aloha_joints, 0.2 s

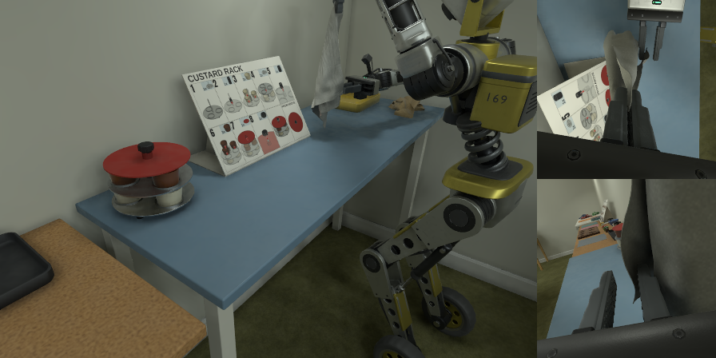R joints 70 34 -89 114 2 6 -110, 375 116 180, 7 100 0, 100 -7 0, 23. L joints 151 11 -128 62 -30 105 113, 428 105 417, 0 0 -100, -97 25 0, 2. Torso joints 350. Base. Camera -344 1077 463, 66 -59 -46, -66 -75 0
[2.629, 0.196, -2.236, 1.077, -0.526, 1.831, 1.973, 0.02, 1.225, 0.591, -1.545, 1.994, 0.028, 0.099, -1.927, 0.21, 0.350, 0.000, 0.000, 0.000]

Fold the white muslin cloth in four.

[2.629, 0.196, -2.237, 1.077, -0.526, 1.831, 1.974, 0.00, 1.210, 0.592, -1.529, 1.996, 0.024, 0.065, -1.930, 0.21, 0.350, 0.000, 0.000, 0.000]
